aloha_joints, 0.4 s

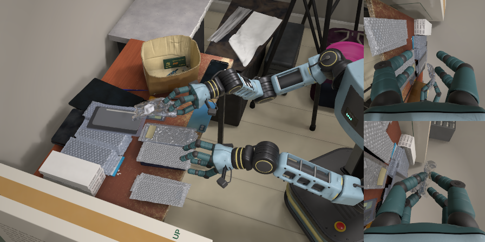R joints 53 24 -17 96 12 -57 11, 713 -254 172, 100 1 -7, 7 18 98, 0, tips 18 -1 130, 19 15 131, -19 13 131, -19 -3 132. L joints 98 11 -76 54 -103 36 10, 741 -43 166, 75 -58 -31, 25 -19 95, 45, tips 19 31 131, 19 -30 131, -19 -30 131, -19 30 131. Torso joints 367. Camera 990 575 1127, -23 -61 -76, -91 41 -5
[1.707, 0.200, -1.323, 0.947, -1.791, 0.625, 0.175, 0.40, 0.019, 0.031, 0.131, 0.019, -0.030, 0.131, -0.019, -0.030, 0.131, -0.019, 0.030, 0.131, 0.931, 0.423, -0.305, 1.679, 0.206, -1.002, 0.200, 0.00, 0.018, -0.001, 0.130, 0.019, 0.015, 0.131, -0.019, 0.013, 0.131, -0.019, -0.003, 0.132, 0.367]

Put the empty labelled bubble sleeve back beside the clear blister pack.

[1.707, 0.201, -1.323, 0.948, -1.790, 0.625, 0.174, 0.41, 0.019, 0.031, 0.131, 0.019, -0.031, 0.131, -0.019, -0.030, 0.131, -0.019, 0.030, 0.131, 1.210, 0.432, -0.449, 1.241, 0.297, -0.939, -0.126, 0.00, 0.018, 0.007, 0.126, 0.019, -0.002, 0.124, -0.019, -0.005, 0.123, -0.019, 0.016, 0.121, 0.367]
